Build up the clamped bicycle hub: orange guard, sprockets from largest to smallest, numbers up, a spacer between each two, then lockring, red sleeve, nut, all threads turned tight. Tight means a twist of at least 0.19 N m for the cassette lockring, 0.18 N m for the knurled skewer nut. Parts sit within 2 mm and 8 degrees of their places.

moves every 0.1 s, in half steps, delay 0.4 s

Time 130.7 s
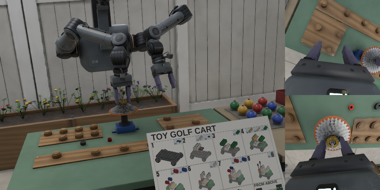C516 R470608602500600500410500456048e413522652 L526600620522588457411500454068e557514701

R500500500500392500500e500502500
R500500500500392500500e500498500
R500500500500394500500e499496502
R500500500500394500500
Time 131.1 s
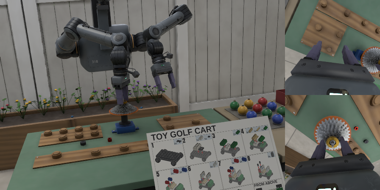C516 R470608602500600500462500407048e414522652 L526600620522588457411500454068e557514701

R500502500500400500460
R500500500500438500460
R500500500500480500460
hold
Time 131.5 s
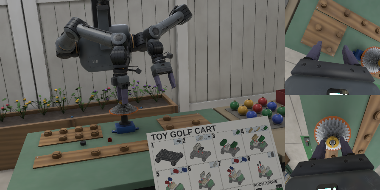C516 R470608602500600500551500414048e413521652 L526600620522587457411500454068e557514701

hold
R500500500500500500462
R500500500500508500500
R500500500500550500500
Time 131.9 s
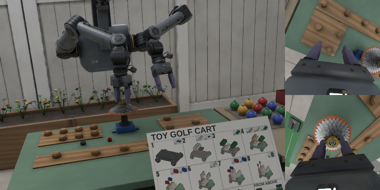C516 R470608602500600500585500448048e414518654 L526600620522588457411500454068e557514701

R500500500500594500500
R500500500500612500500
R500500500500614500500
R500500500500614500500
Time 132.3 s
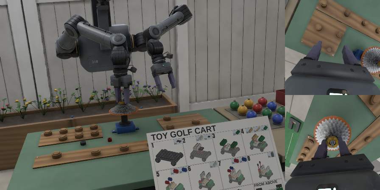C516 R470608602500600500584500446038e414518654 L526600620522588457411500454068e557514701

R500500500500616500500
R500500500500616500500e498512495
R500500500500614500500e498500499
R500500500500614500500e497498501
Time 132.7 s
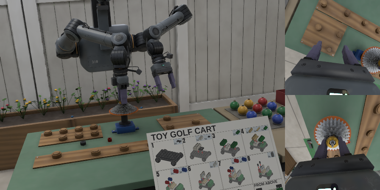C516 R470608602500600500531500405038e414524651 L526600620522588457411500454068e557514701

R500500500500614500500e498502499
R500500500500614500500e498502499
R500500500500616500500e497498501
R500500500500616500500e499498502
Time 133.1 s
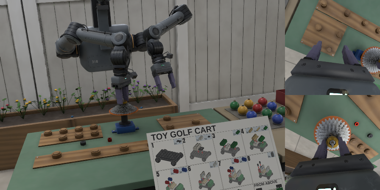C516 R470608602500600500437500422038e413527649 L526600620522588457411500454068e557514701

R500500500500616500500e500500500
R500500500500616500500e500498500
R500500500500616500500e500500500
R500500500500616500500e501504498
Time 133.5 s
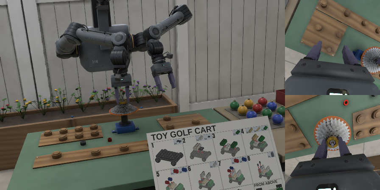C516 R470608602500600500400500499038e413527649 L526600620522588457411500454068e557514701

R500500500500614500500e500500500
R500500500500614500500e502496501
R500500500500616500500e502498501
R500500500500616500500e503502499
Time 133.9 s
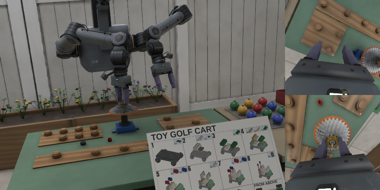C516 R470608602500600500436500577038e413527650 L526600620522588457411500454068e557514701

R500500500500616500500e501504498
R500500500500616500500e503502499
R500500500500614500500e503502499
R500500500500614500500
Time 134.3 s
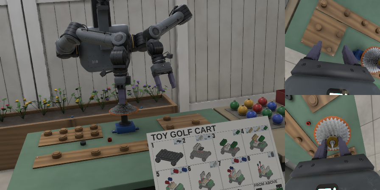C516 R470608602500600500519500598038e413527650 L526600620522588457411500454068e557514701

R500500500500608500510
R500500500500566500500
R500500500500522500500
hold
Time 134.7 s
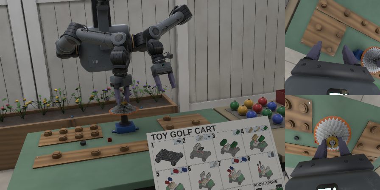C516 R470608602500600500588500548038e413527649 L526600620522588457411500454068e557514701

hold
hold
hold
hold
